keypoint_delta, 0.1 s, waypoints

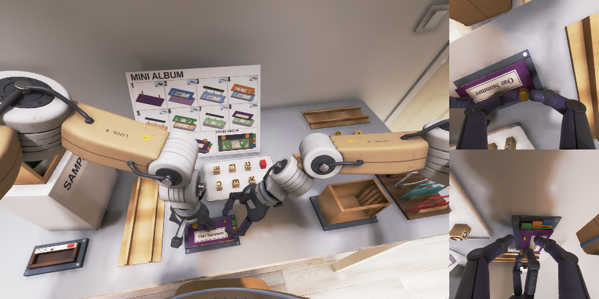R 8 568 212, -58 81 -10, 15 -1 -99, 32, tips 0 -24 146, 0 24 146. L -83 584 197, 0 100 0, -98 0 20, 12, tips 0 14 129, 0 -14 130. Base. Camera 605, 0 77 63, 100 0 0

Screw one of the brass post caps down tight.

R501506499501500505502501497t500500500i500504502 L500499500515500505482501493t500492496i500515492 B500500500
